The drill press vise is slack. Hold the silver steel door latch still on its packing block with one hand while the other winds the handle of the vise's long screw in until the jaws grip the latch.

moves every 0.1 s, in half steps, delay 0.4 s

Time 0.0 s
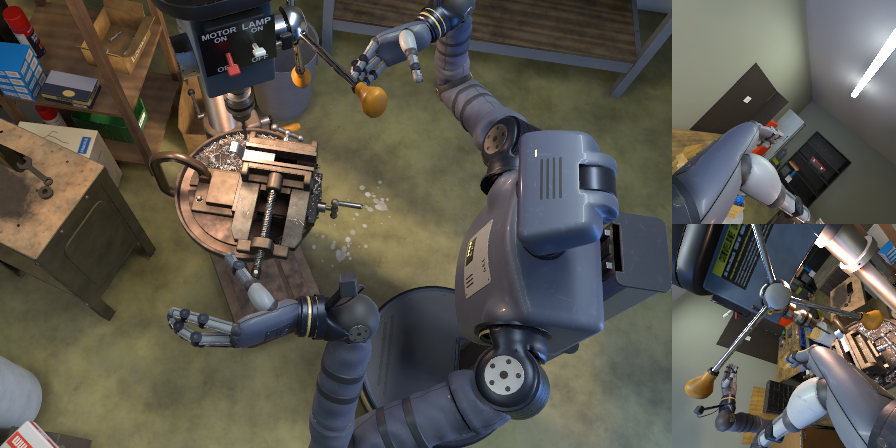C566 R531711414481497402406529517096t515488623i521606624m504606625r487607622l472604602e583784468 L462701312418497557555523580096t515512623i521394624m504394625r487393622l472396602e511776261

hold
Rt507504501i500503499m500501500
Rt537527501i501509496m500509499r500504499
Rt557557487i503525486m500522495r499513495l497504497
Rt549581466i505530479m500538483r497528485l494509493
Rt509586453i504527478m500535479r496530480l490516486
Rt485559465i503515485r496520484l491516485
Rt479529483i501505495m501508492r498509492l495507492
Rt489509496i501503497m501500500l498502497
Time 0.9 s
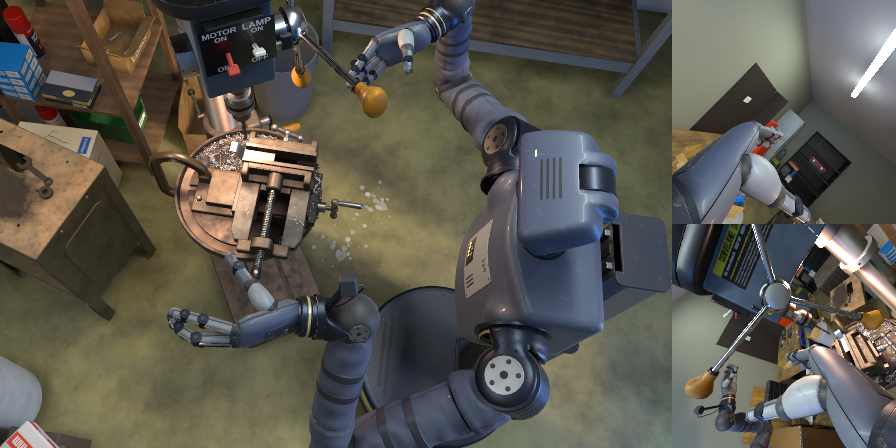C566 R531711414481497402406529517072t574542611i524628612m504631619r486622616l469607601e583784468 L462701312418497557555523580096t515512623i521394624m504394625r487393622l472396602e511776261

Rt495498506i501494505m500470520r500489509l499499501
Rt491489513i502482513m500415516r503442522l502475513
Rt483483516i502475517m501395473r506403494l511434505 L500500500
Rt477484511i502482511m501426443r507414451l516423471
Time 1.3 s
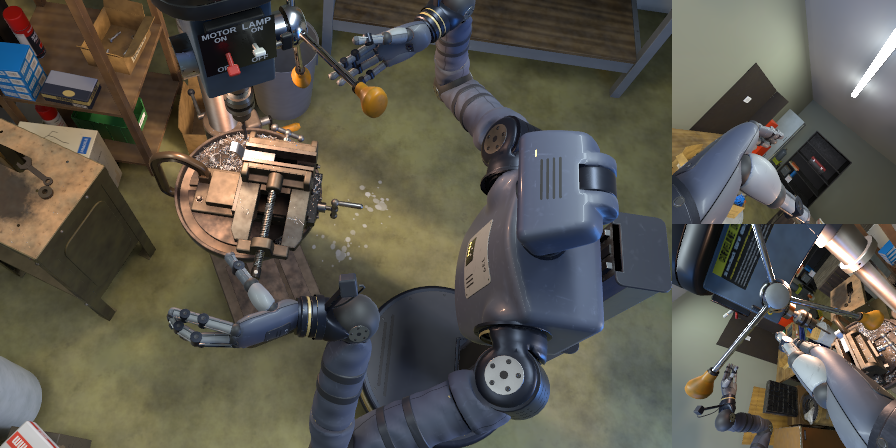C566 R531711414481497402406529517030t560601576i526639602m504652603r483643600l462618591e583784468 L462701312418497557555523580096t515512623i521394624m504394625r487393622l472396602e511776261

Rt484489504i501491505r502457440l511452450
Rt491495501i500494503l507487461
Rt498497501m500500493
Rt500497502m500501495r500501497l501501496
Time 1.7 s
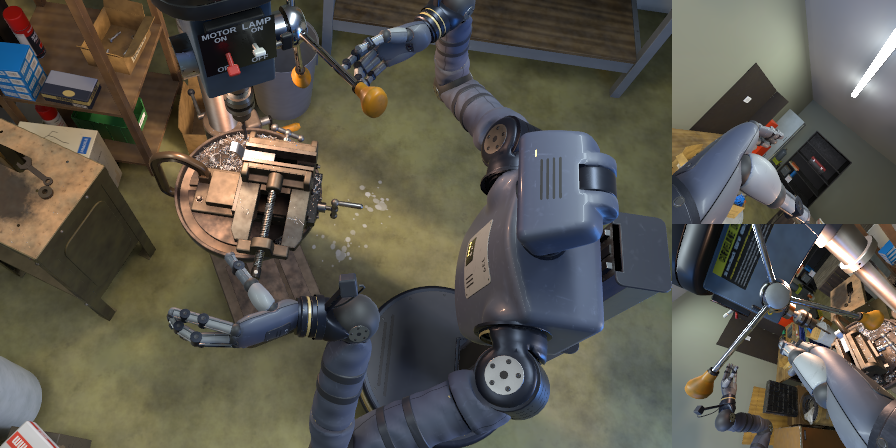C566 R531711414481497402406529517000t541585593i529616619m505542588r489544595l471550595e583784468 L462701312418497557555523580096t515512623i521394624m504394625r487393622l472396602e511776261

Rt500497500 Lt507496501i500497499m500499500
Rm500501498 Lt537474501i501491496m500491499r500496499
Lt557443487i503475486m500478495r499487495l497496497
Lt549419466i505470479m500462483r497472485l494491493
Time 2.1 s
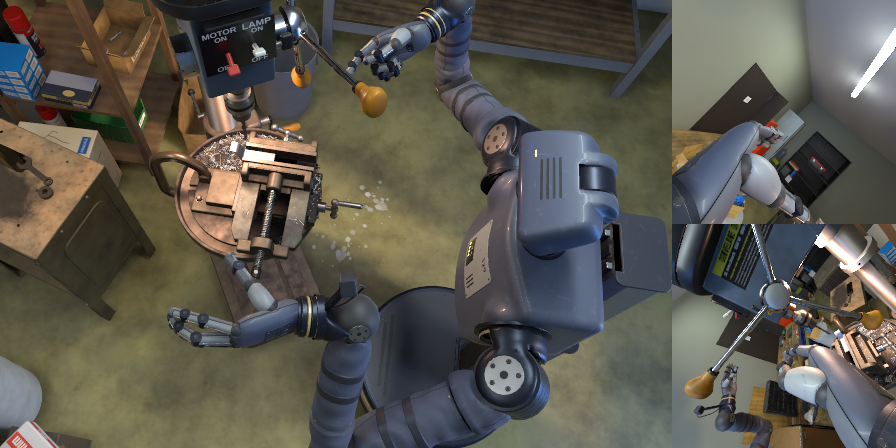C566 R531711415481497402406529517000t533580594i529611621m505539567r490537560l478537556e583784468 L462701312418497557555523580096t515512623i521394624m504394625r487393622l472396602e511776261

Lt509414453i504473478m500465480r496470480l490484486
Lt485440464i503485485m500479484l491484485
Lt480469481i501495495m501492492r498491492l495493492
Li501497497m501500499l498498497
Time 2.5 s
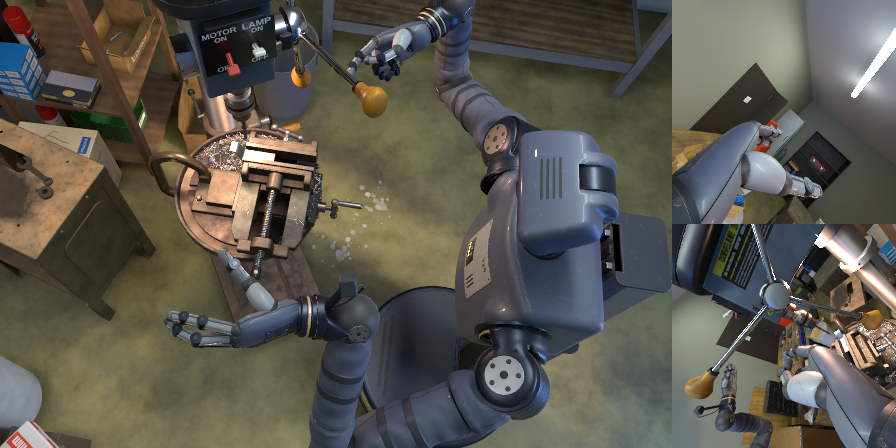C566 R531711415481497402406529517000t533578594i529610621m505540564r490538559l478538555e583784468 L462701312418497557555523580081t565473619i523378616m504377622r487384618l470394602e511776261

Lt494502505i501506505m500529519r500512510l499502501
Lt492512514i502518513m500585516r503561521l502525513
Lt484518517i502525517m501605474r506598492l511566504
Lt478518513i502518511m501573443r506585449l516576470
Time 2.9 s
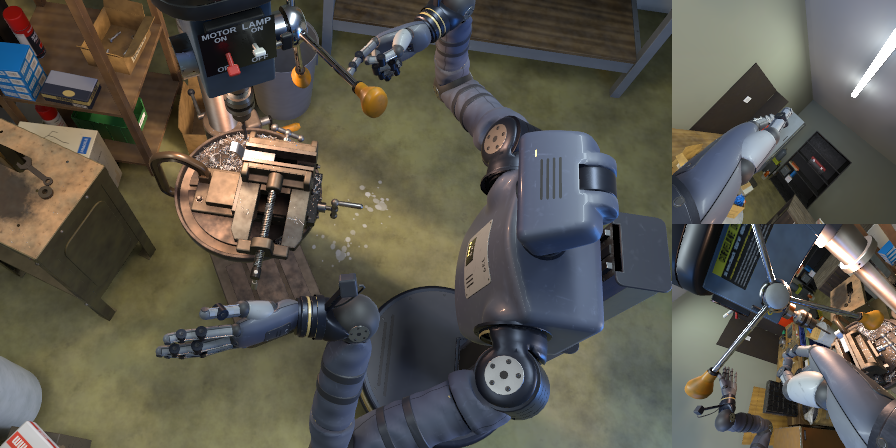C566 R531711414481497402406529517000t533578594i529610621m505540564r490538559l478538555e583784468 L462701312418497557555523580029t560398575i526361602m505348603r483357600l462382591e511776261

Lt482510505i501509505m501526452r503540440l511548450
Lt491506501i500506503l507513464
Lm500500493
Lt500503501m500499494l501500497
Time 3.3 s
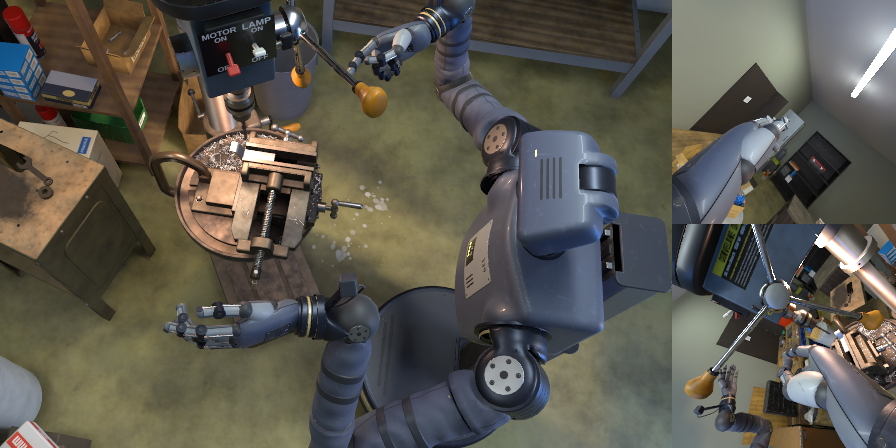C566 R531711414481497402406529517000t533578594i529610621m505540564r490538559l478538555e583784468 L462701312418497557555523580000t546412592i529381617m505451602r489443609l470434604e511776261

R498504498502500500500 L500504498500502500500t500502501
R496510496506500501500 L500512498500504498500
R493520491512498501500 L502530496500510496500l500500498
R487534485520498500500 L503548494502518496500
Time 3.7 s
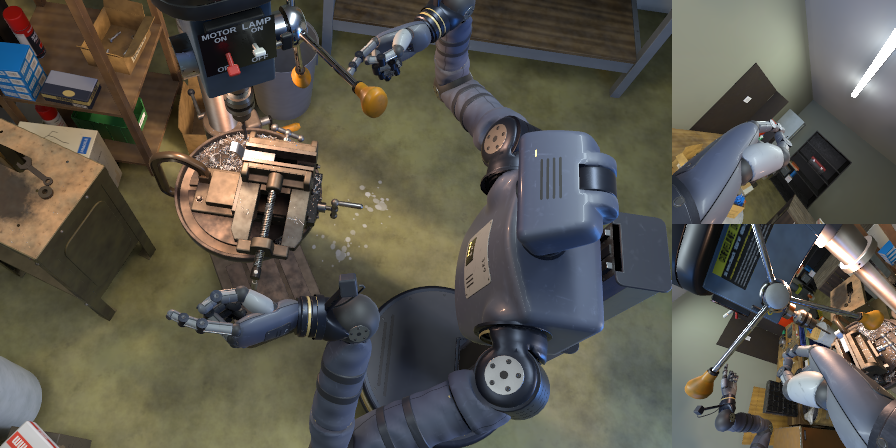C566 R531711414481497402406529517000t533578594i529610621m505540564r490538559l478538555e583784468 L462701312418497557555523580000t533421594i529390621m505460566r490462559l478464558e511776261

R482548480528498501500 L503566490503524494500e557554450
R476556477534498501500 L503582490503530492500l500499499e575558437
R474560479538498502500 L507590491503532490500e589558433
R476562483538498504500 L511592495503534490500e595550435
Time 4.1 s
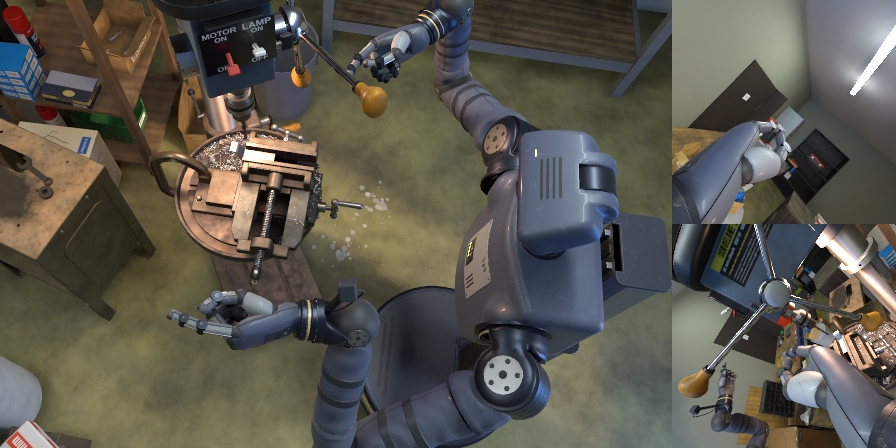C566 R529714413482503402406527518000t533578594i529610621m505540564r490538559l478538555e583784468 L462705312421498562560522577000t533422595i529390621m505460564r490462559l478464556e516782257

R475562487538498504500 L512592499503534490500e597536437
R475560489538498502500 L512592503503534490500e594524441
R475558493538498502500 L514590505503534490500e588508443
R472556495538498502500 L517590508503534490500e580494444
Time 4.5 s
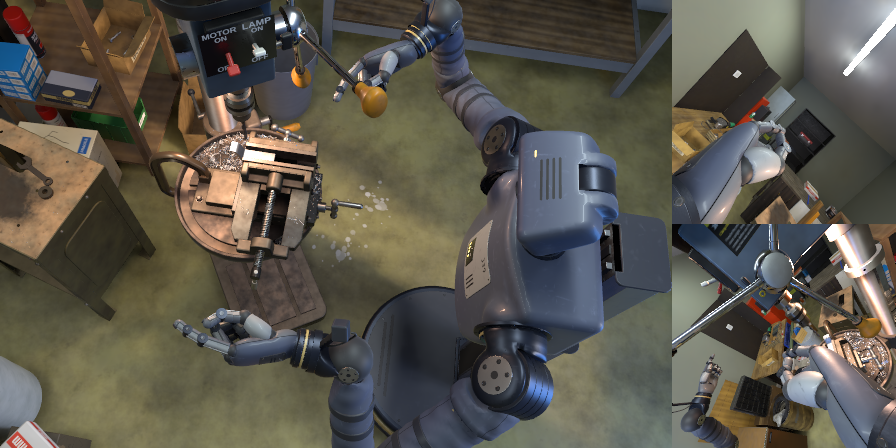C566 R524728409484527405405521523000t533578594i529610621m505540564r490538559l478538555e585783469 L464723311437501577576516562000t533422595i529390621m505460564r490462559l478463555e533793244

R472554497538498502500 L519588510503532490500e568478443
R474552501538498502500 L519586512503534490500
R474550503538498502500 L521586514503534490500
R471546505538498504500 L522584516503534492500
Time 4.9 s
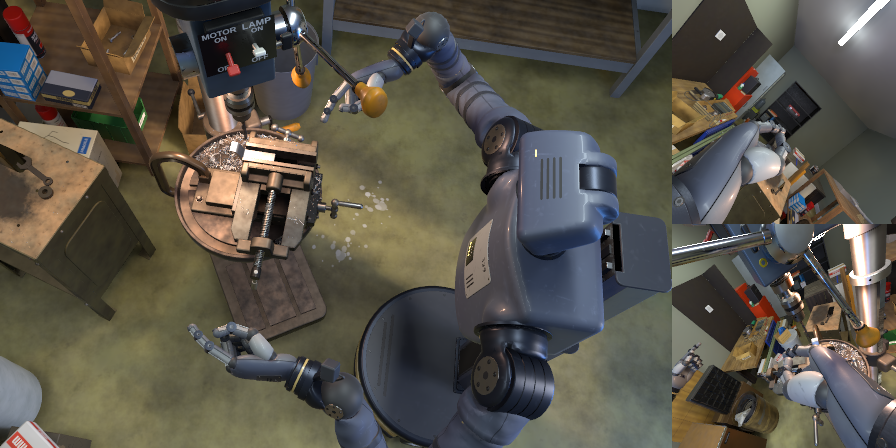C566 R519742407485552416404512525000t533578594i529610621m505540564r490538559l478538555e586780470 L467743313458503591591509541000t533422595i529390621m505460564r490462559l478463555e552796232

R475538506532498503500 L520572516503530492500
R483526506522498502500 L513550509503520494500
R487518505516500502500 L509536507500514496500
R489516505516500502500 L511532509500514496500
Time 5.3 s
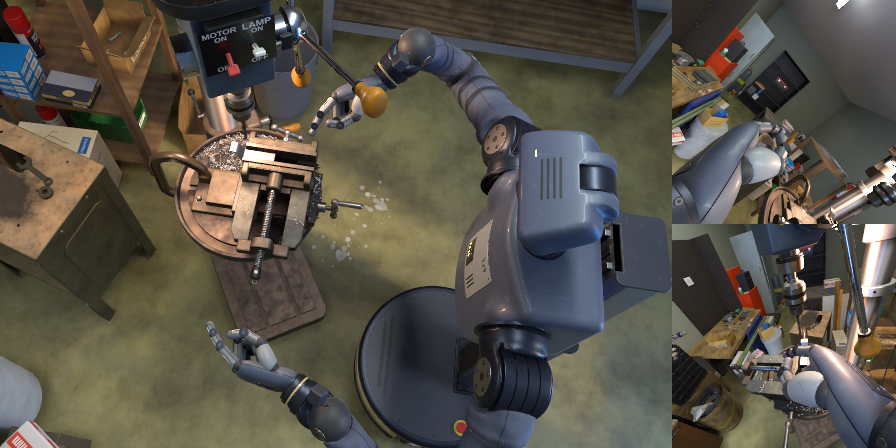C566 R512755409485575436403502525000t533578594i529610621m505540564r490538559l478538555e586774473 L474764317485503599599501515000t533422595i529390622m505460564r490462559l478463555e560784219

R489516505516500500500 L509532507500514496500
R485520507518498500500 L511542507500516496500e470458499
R479524508524498502500 L519558514501522492500e469480507
R475526510530498503500 L524570521501528490500
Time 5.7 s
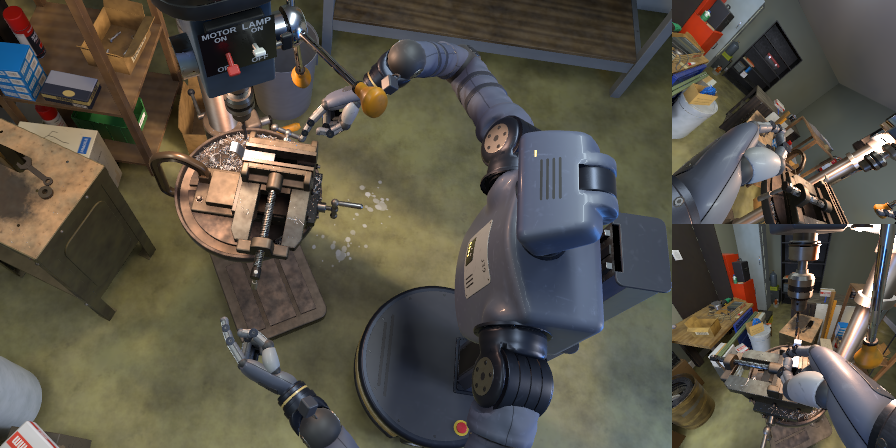C566 R509760410485583446403498524000t533578594i529610621m505540564r490538559l478538555e585772474 L476772319497502600600497503000t533422595i529390621m505460564r490462559l478463555e555767213

R473528513534498501500 L524574523503532490500
R470528515538498502500 L526580525503534490500
R468526515538496502500 L526580525501534490500
R470522515536496504500 L526574525501532492500
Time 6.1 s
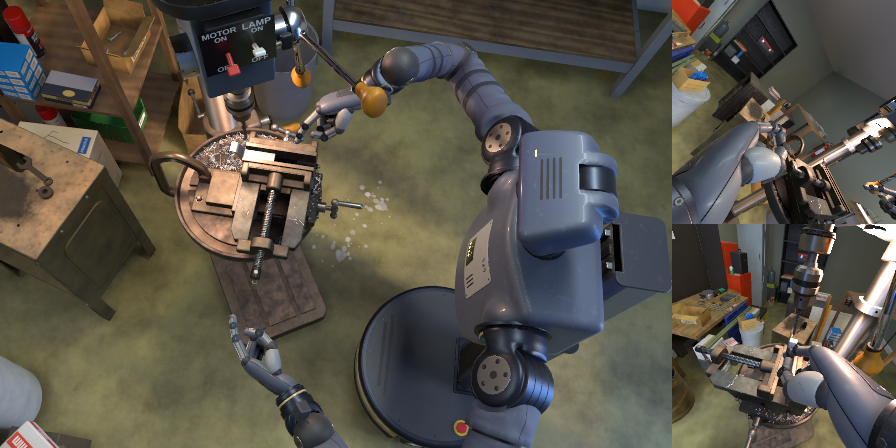C566 R506765412485590460403494522000t533578594i529610621m505540564r490538559l478538555e581771474 L480782321511500599599493489000t533422595i529390622m505460564r490462559l478463555e548761214

R475518514532498503500 L522562522501528492500
R481512512526498503500 L516548518501522494500
R487508509518500502500 L509530511500514496500
R494504503510500501500 L505516507500508498500
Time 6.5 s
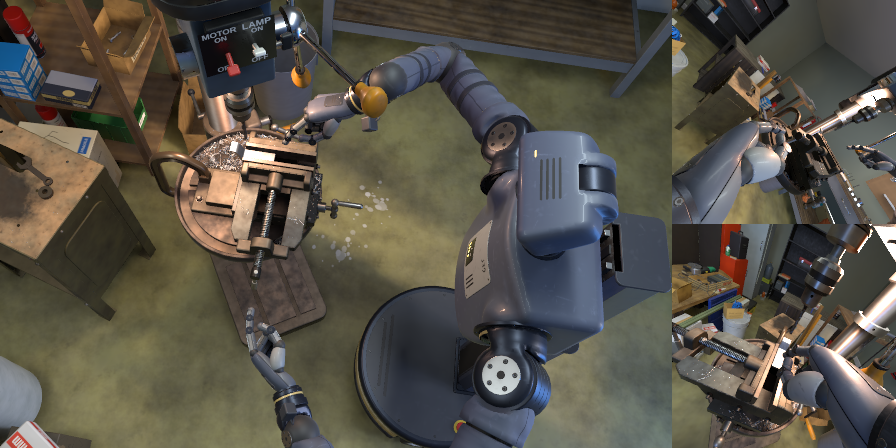C566 R499770416484598485402487517000t533578594i529610621m505540564r490538559l478538555e573770472 L486798326534496594593487465000t533422595i529390621m505460564r490462559l478463555e538765220

R498502500 L504506502
R500500500
hold
L500500500
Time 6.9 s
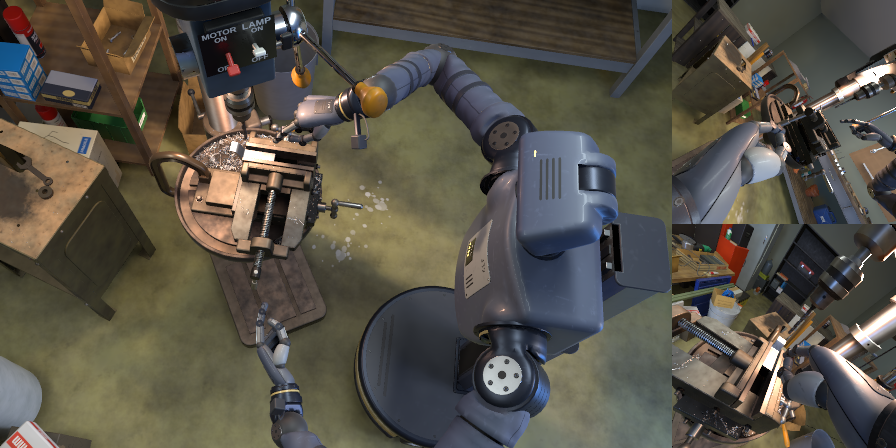C566 R495773419483598502402483514000t533578594i529610621m505540564r490538559l478538555e570770471 L490808329548494588586484452000t533422595i529390622m505460564r490462559l478463555e533768225

R498502500
R488508501 L500500504
R474516499500500498500 L501500508
R456526500501500494500 L502500516
R448532499499500492500e464520474 L502500520
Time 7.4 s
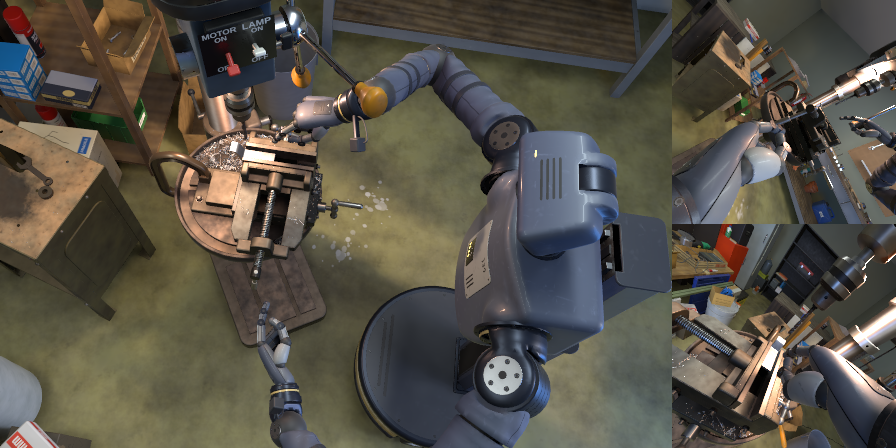C566 R495773419483598502402483514000t533578594i529610621m505540564r490538559l478538555e570770471 L490808329548494588586484452000t533422595i529390621m505460564r490462559l478463555e533768225

R454532499497502486500 L504500524
R470530501498502484500 L505500529
R486528501499500490500 L505498529
R496526502 L505498529
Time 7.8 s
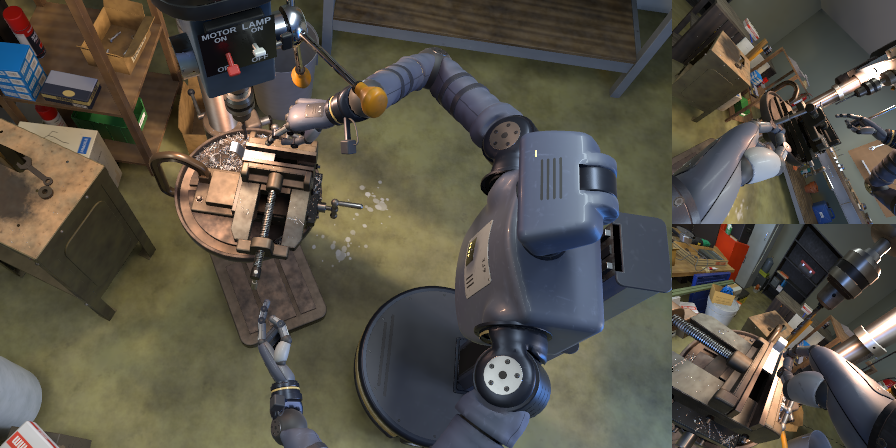C566 R488777419486599502402486514000t533578594i529610621m505540564r490538559l478538555e565773467 L490808331548494588586484452000t533422595i529390621m505460564r490462559l478463555e532769226

R500522502 L505498527
R502520500500500500500 L504500521500502500500
R502514500 L501500514
R500508500 L499500508
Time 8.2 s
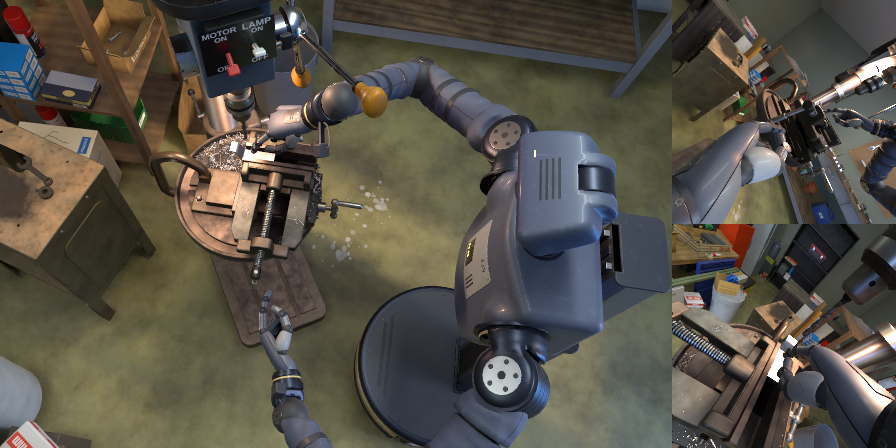C566 R483784419495600501401495514000t533578594i529610621m505540564r490538559l478538555e561775465 L491808337548494588586484452000t533422595i529390622m505460564r490462559l478463555e531771229

R500508500 L500500504
hold
Ri500498500
hold
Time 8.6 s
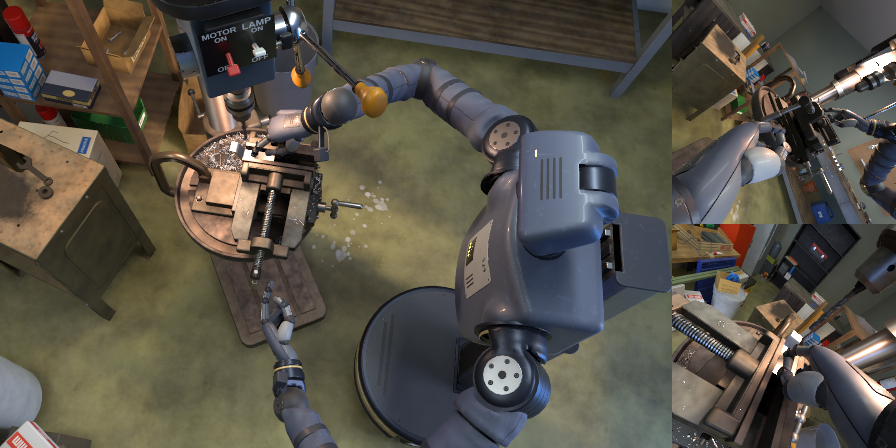C566 R483787419494600501401494514000t533578594i529611621m505540564r490538559l478538555e563775465 L492808341549494587586484451000t533422595i529390621m505460564r490462559l478463555e529772231

Ri500497501
hold
L492502501
Ri500496502 L482506502
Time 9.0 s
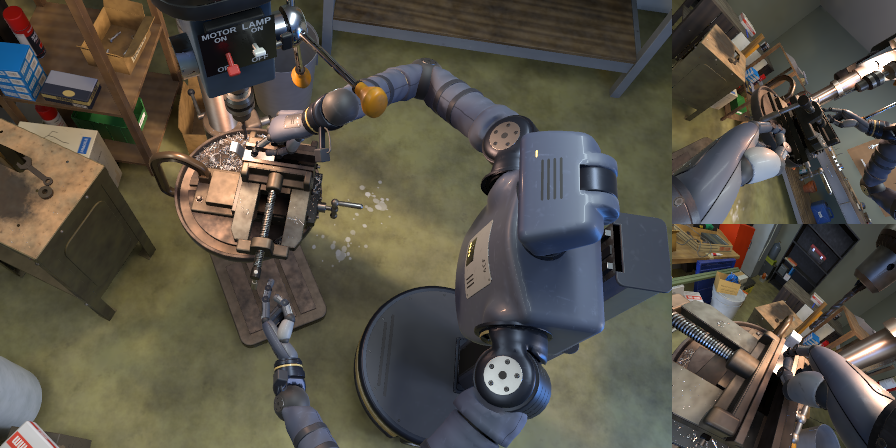C566 R483787419493600501401493514000t533578594i529611620m505540564r490538559l478538555e563776465 L492808341549494587586484451000t533422595i529390621m505460564r490462559l478463555e529772231

L469506505
L457504508
L443496510
Ri500496501 L435484511
Ri500495501 L433468511
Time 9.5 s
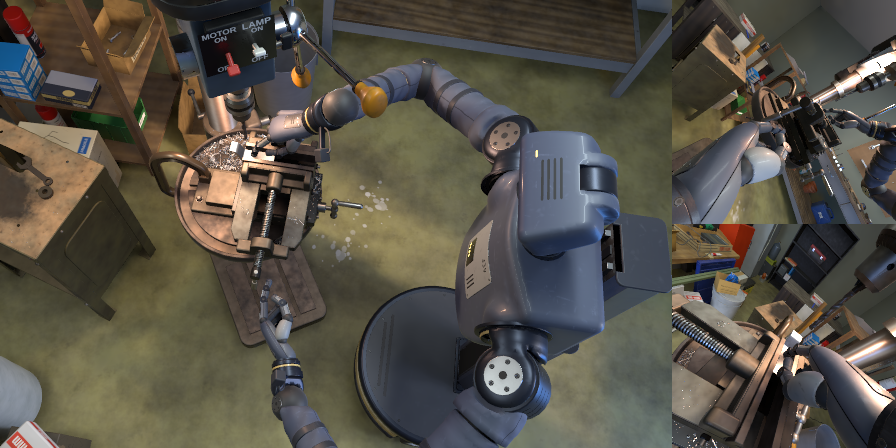C566 R483787419493600501401493514000t533578594i529611621m505540564r490538559l478538555e563776465 L489808342549494587586484451000t533422595i529390622m505460564r490462559l478463555e527772232

L437454510500498500500
Ri500495502 L451438509
Ri500494502 L467428507i502497498
L488424503i503496498
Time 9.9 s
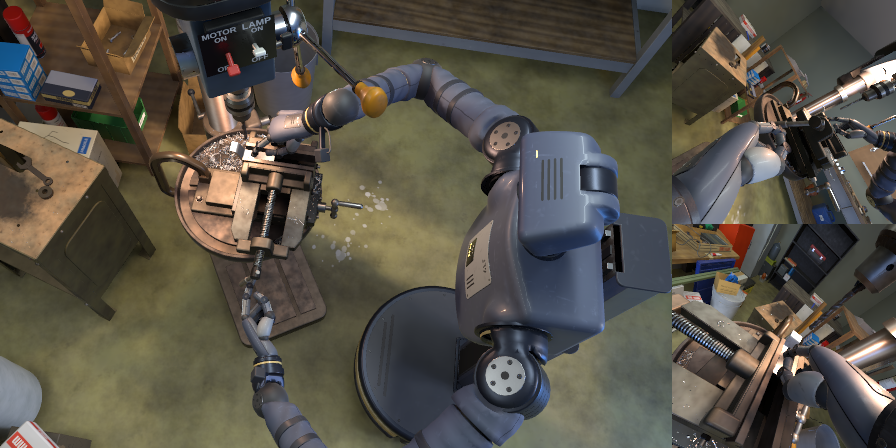C566 R483787419493600501401493514000t533578594i529611621m505540564r490538559l478538555e563776465 L477807343549494587585484451000t533422595i528393623m505460564r490462559l478463555e521770239

Ri500495502 L504422500i503495498
L522426498
Ri499495502 L539432496i503499499
L555446491i503501500
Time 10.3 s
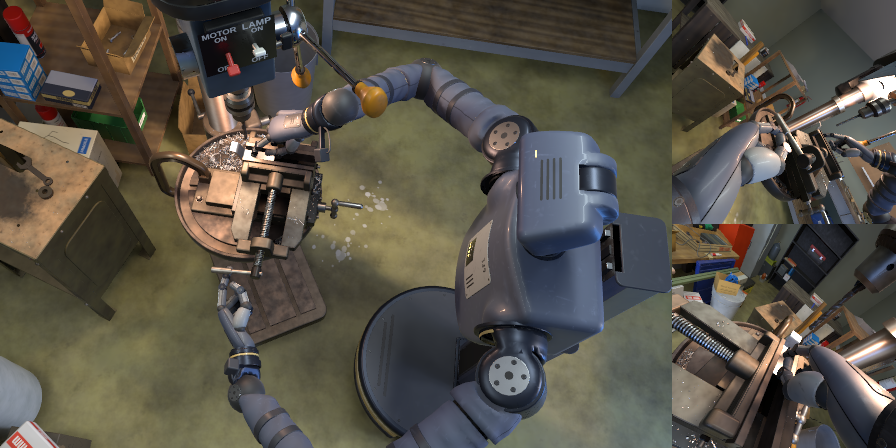C566 R482787419493600501401493514000t533578594i529610621m505540564r490538559l478538555e563776465 L468793345548494587586483451000t533422595i527392622m505460564r490462559l478463555e518763239

L565460491i503502501
Ri499495502 L573478489i503502501
L575494490i502504501
L575514490i501505502
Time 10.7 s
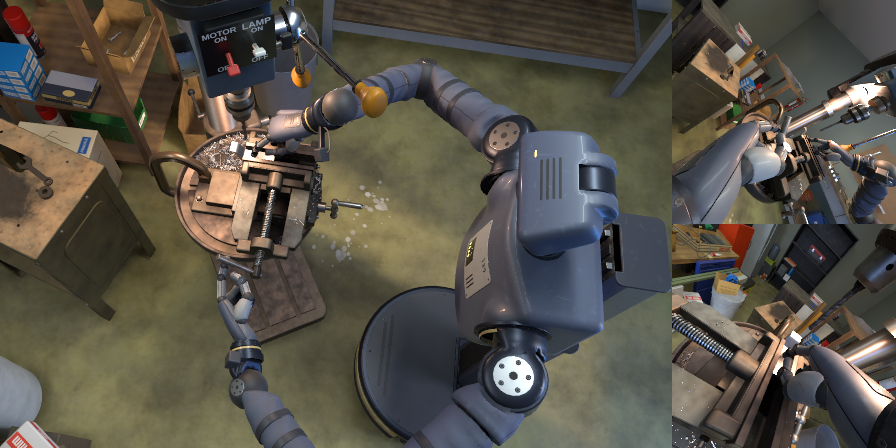C566 R482787419493600501401493514000t533578594i529610621m505540564r490538559l478538555e563776465 L474778344548494588586483452000t533422595i528386619m505460564r490462559l478463555e522755231

L569532491i499507503
L559550492i498508503
L547562493i498506502
L530572497i498505502
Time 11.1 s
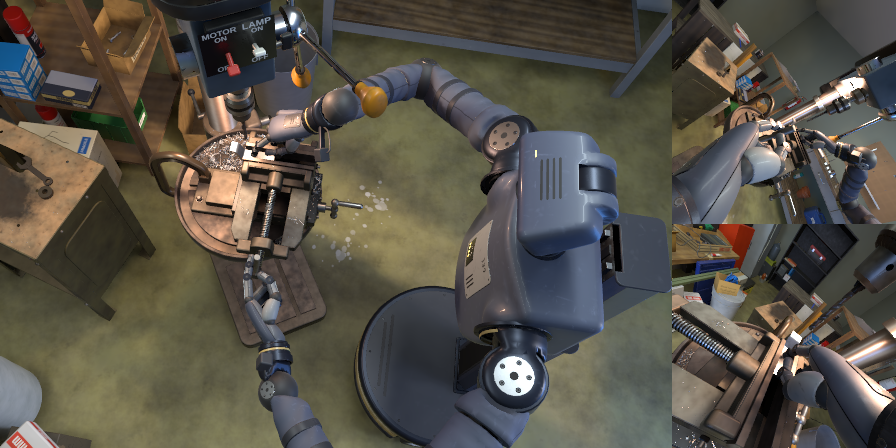C566 R482787419493600501401493514000t533578594i529610621m505540564r490538559l478538555e563776465 L491776342548494588586484452000t533422595i532385619m505460564r490462559l478463555e530755224

L512578499i497505502
L494578503i497503502
L475574506i497502501
L465562507i497500500
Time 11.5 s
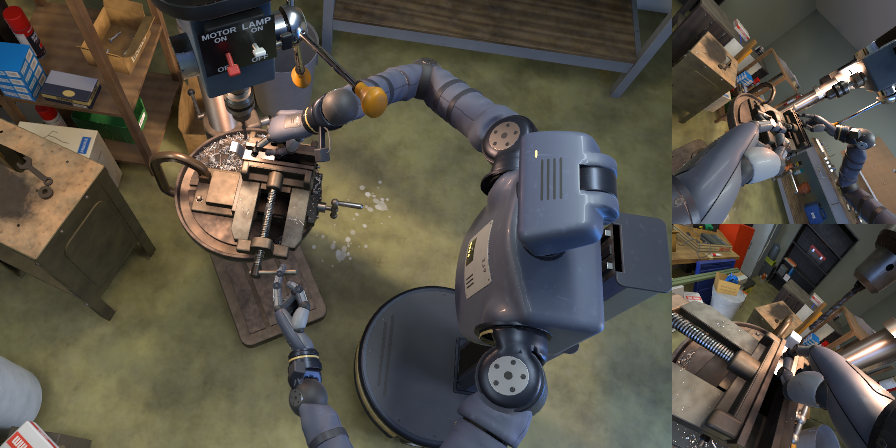C566 R483787419493600501401493514000t533578594i529610621m505540564r490538559l478538555e563776465 L502788340548494587586484452000t533422595i531391621m505460564r490462559l478463555e535762221

L457550508i497499500
L457534508i498497499
L459522508
L465514507i499496499
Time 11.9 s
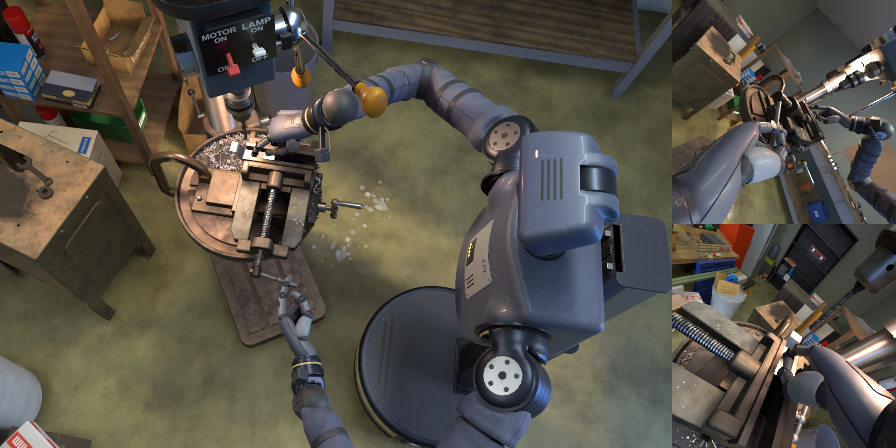C566 R483787419493600501401493514000t533578594i529610621m505540564r490538559l478538555e563776465 L499801341548494587586484451000t533422595i529395623m505460564r490462559l478463555e533770226

L467508507i499495499
L469504507i500494498
L471502505i500496498
L471500505i501493497
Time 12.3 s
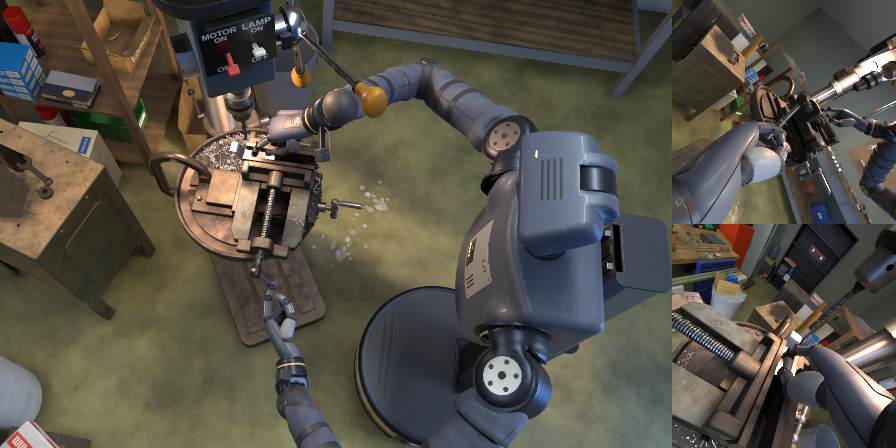C566 R483787419493600501401493514000t533578594i529610621m505540564r490538559l478538555e563776465 L491808342548494587586484451000t533422595i528396623m505460564r490462559l478463555e528773232

L471498505i501493498
L471496505i501492497
L471494505i501492497
L473492505
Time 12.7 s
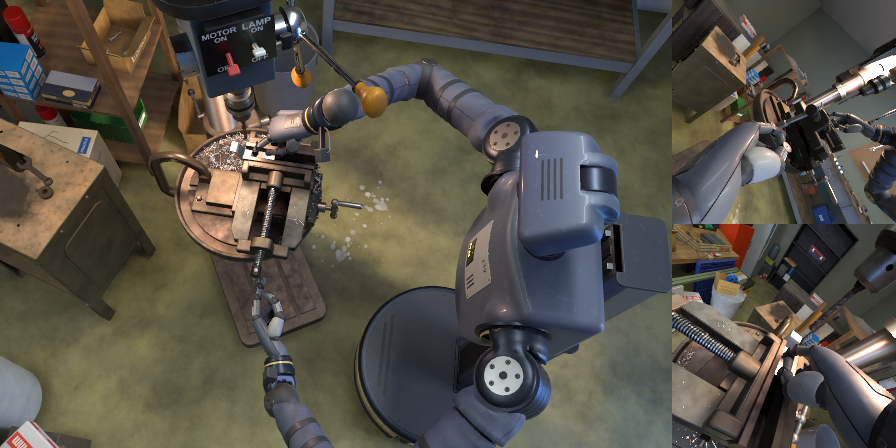C566 R483787419493600501401493514000t533578594i529610621m505540564r490538559l478538555e563776465 L485809343548494587586484451000t533422595i527396623m505460564r490462559l478463555e525773235

Ri500494502 L473490505i502488496
L477490506i503486495
Li504484494
Li505482493
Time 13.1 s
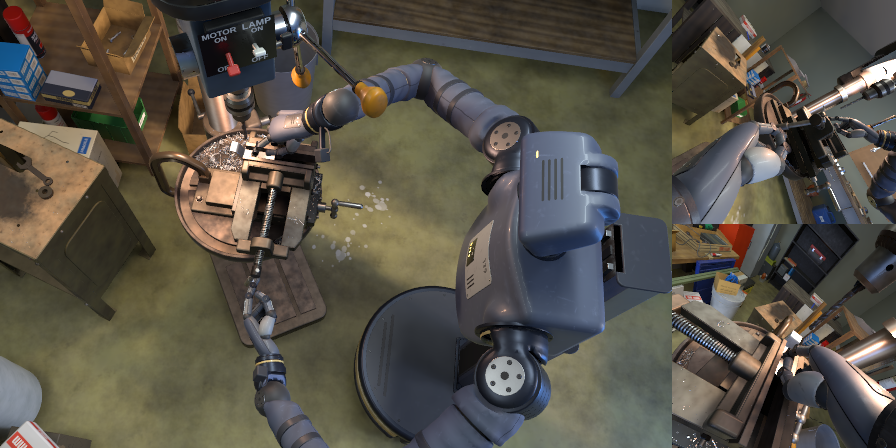C566 R483787419493600501401493515000t533578594i528610621m505540564r490538559l478538555e563776465 L481808344549494587586484451000t533422595i526399624m505460564r490462559l478463555e523773237

Li506481493
Li506480492
Li507480491
Li507480491
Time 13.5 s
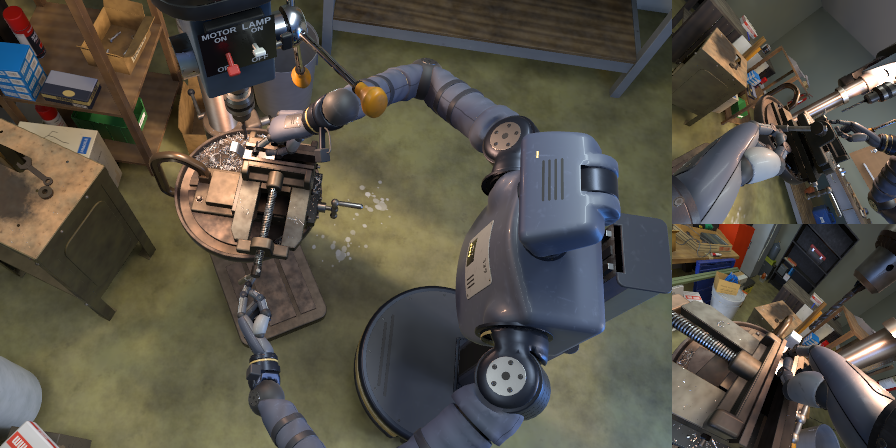C566 R483787419493600501401493515000t533578594i529610621m505540564r490538559l478538555e563776465 L479808344548494587586484451000t533422595i525401625m505460564r490462559l478463555e522772238

R498504500i500494502 L492496503i506480491
R500498500 L494498501i506479490
R500488500 L497500492i506479490
R500476502 L502502478i506479489
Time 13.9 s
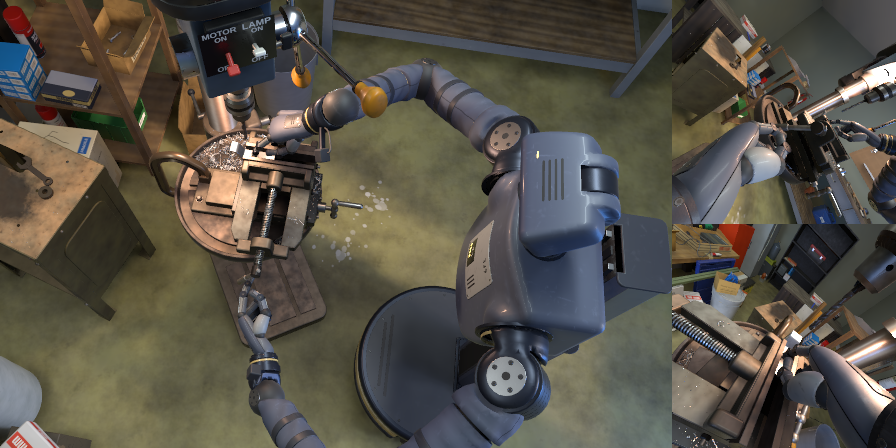C566 R483787419493600501401493515000t533578594i529610621m505540564r490538559l478538555e563776465 L479808344548494587586483451000t533422595i527397624m505460564r490462559l478463555e522772238

R506462499500500500500i500501500 L500502456i505481489
R517452494500500502500i500504499 L497498431
R531444487501500506500i500505498e496484504 L504484418i504487491
R548440485501500510500e503488506 L520470418i498508505
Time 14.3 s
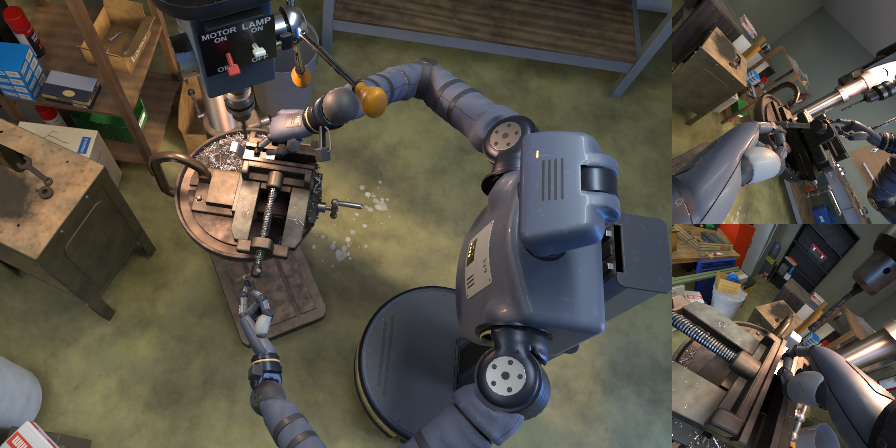C566 R483784419494600501401494514000t533578594i529605623m505540564r490538559l478538555e562774465 L481808343549494587585483451000t533422595i530387620m505460564r490462559l478463555e523772236

R558440488501500512500e507476511 L528456422i496516509
R558442488503500510500e512460523 L533448429i496516509
R543456490503500508500e512456521 L528456445
R527472493e510466517 L518472462
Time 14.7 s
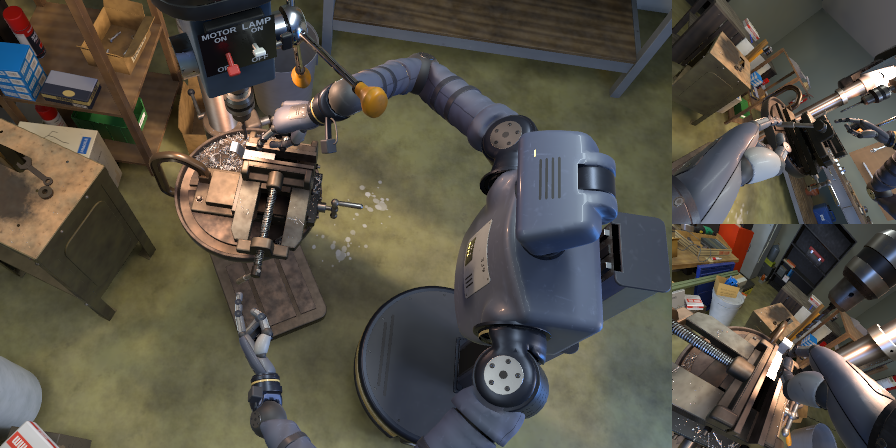C566 R489773417490599501402490514000t533578594i529609621m505540564r490538559l478538555e561771466 L482806327548494588586484452000t533422595i533374612m505460564r490462559l478463555e530767227

R513488495500500502500e505482509 L506488481
L500496496
hold
hold
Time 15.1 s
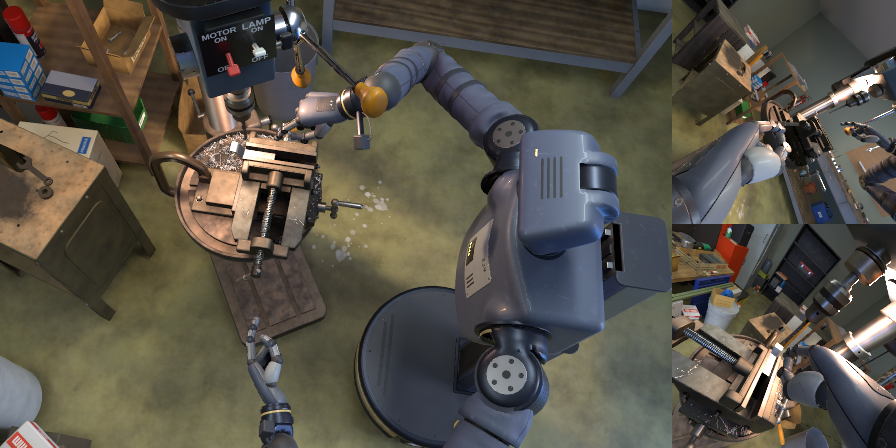C566 R498764415483599503403483514000t533578594i529610621m505540564r490538559l478538555e564763470 L487797316548494588586484452000t533422595i529389621m505460564r490462559l478463555e539759218

R500500500
L500500498
hold
hold
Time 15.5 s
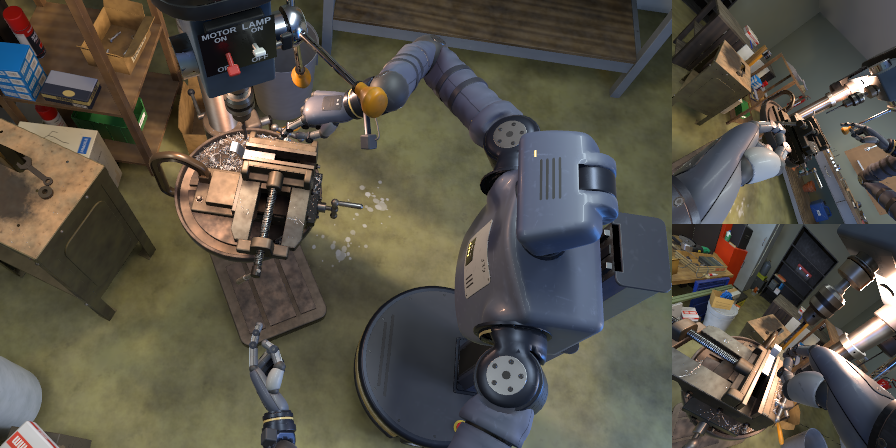C566 R499763415483598503403482514000t533578594i529610621m505540564r490538559l478538555e564762471 L488796314548494587586484451000t533422595i529390621m505460564r490462559l478463555e539758218

hold
hold
hold
hold
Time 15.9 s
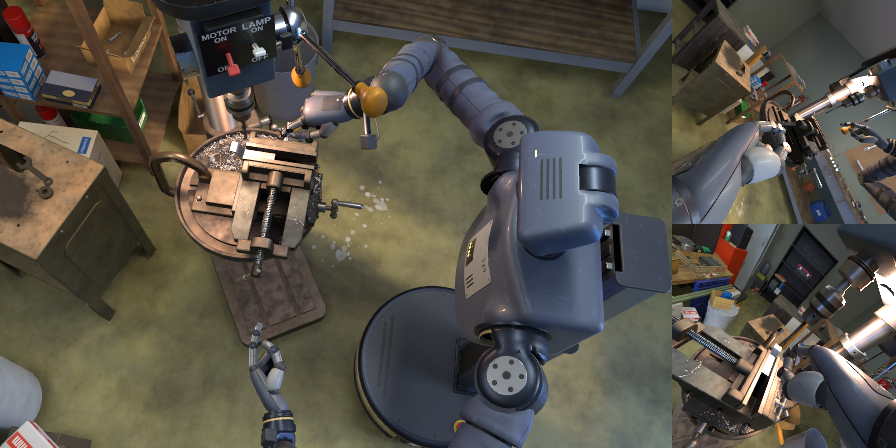C566 R499763415483598503403482514000t533578594i529610621m505540564r490538559l478538555e564762471 L488796314548494587586484451000t533422595i529390621m505460564r490462559l478463555e539758218

hold
hold
hold
hold
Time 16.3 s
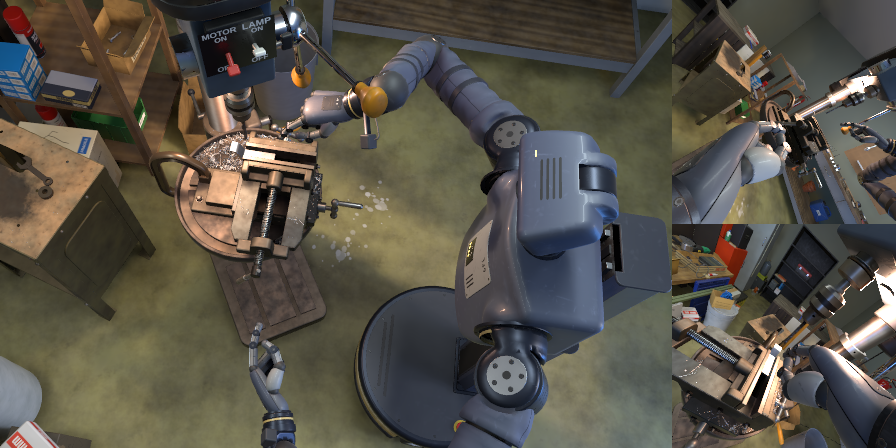C566 R499763415483598503403482514000t533578594i529610621m505540564r490538559l478538555e564762471 L488796314548494587586484451000t533422595i529390621m505460564r490462559l478463555e539758218

hold
hold
hold
hold
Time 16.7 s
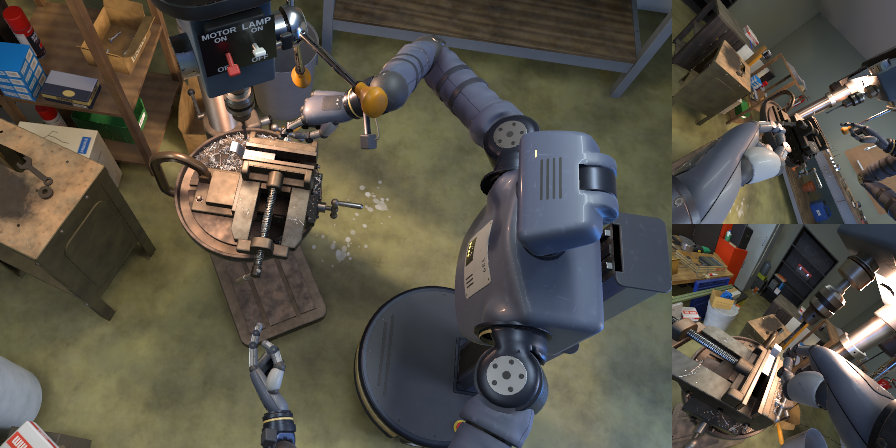C566 R499763415483598503403482514000t533578594i529610621m505540564r490538559l478538555e564762471 L488796314548494587586484451000t533422595i529390621m505460564r490462559l478463555e539758218

done
